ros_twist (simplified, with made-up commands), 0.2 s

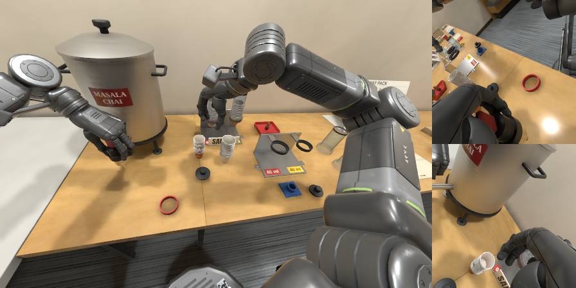R 457 -239 245, 0 0 -100, 99 16 0, 41, tips 15 19 124, 24 75 125, 6 75 126, -10 40 66, -21 39 60. L 534 30 156, 0 -1 -100, 63 78 -1, 36, tips 17 -21 125, 24 -72 125, 7 -72 125, -10 -43 56, -22 -42 50. Head -32 36. Camera 157 -47 497, 58 -42 -70, -51 -85 9

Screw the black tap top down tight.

right_twist: {linear: {x: 0.000, y: 0.000, z: 0.000}, angular: {x: 0.00, y: 0.00, z: 0.00}}
right_gripper: {position: 0.041}
right_thumb: {thumb_x: 0.000, thumb_y: 0.000, thumb_z: 0.000}
right_index: {index_x: 0.000, index_y: 0.000, index_z: 0.000}
right_middle: {middle_x: 0.000, middle_y: 0.000, middle_z: 0.000}
right_ring: {ring_x: 0.000, ring_y: 0.000, ring_z: 0.000}
right_little: {little_x: 0.000, little_y: 0.000, little_z: 0.000}
left_twist: {linear: {x: 0.000, y: 0.000, z: 0.000}, angular: {x: 0.00, y: 0.00, z: 0.00}}
left_gripper: {position: 0.032}
left_thumb: {thumb_x: 0.009, thumb_y: 0.090, thumb_z: 0.024}
left_index: {index_x: 0.007, index_y: -0.047, index_z: 0.009}
left_middle: {middle_x: 0.001, middle_y: -0.040, middle_z: 0.011}
left_ring: {ring_x: 0.000, ring_y: 0.000, ring_z: 0.000}
left_little: {little_x: 0.000, little_y: 0.000, little_z: 0.000}
head: {pan: 0.00, tilt: 0.00}
